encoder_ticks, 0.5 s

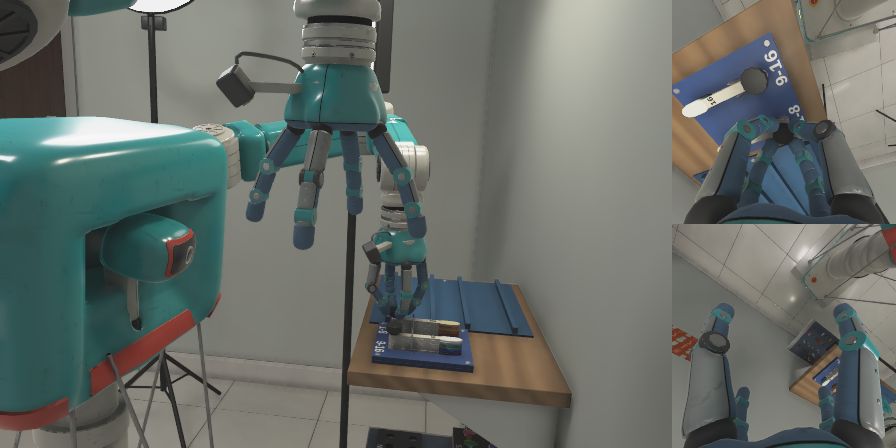R joints 117 56 -75 100 121 -98 -18, 405 -141 257, 0 0 -100, 0 100 0, 126, tips 0 -73 123, 72 0 123, 0 72 123, -72 0 123. L joints 90 68 -80 122 -84 81 -78, 399 228 48, 1 1 -100, -87 -49 -1, 20, tips 0 16 124, 17 0 124, 0 -18 124, -17 0 125. Torso joints 341. Base. Camera 546 -604 355, -28 94 -21, 96 29 3
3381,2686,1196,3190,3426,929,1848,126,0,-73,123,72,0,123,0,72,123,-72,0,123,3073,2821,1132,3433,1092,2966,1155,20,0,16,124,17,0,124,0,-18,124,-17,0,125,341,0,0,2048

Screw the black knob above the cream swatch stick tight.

3381,2686,1196,3189,3426,929,1847,126,0,-73,123,72,0,123,0,72,123,-72,0,123,3062,2820,1143,3433,1088,2971,973,4,0,12,121,10,0,120,0,-11,120,-9,0,120,341,0,0,2048
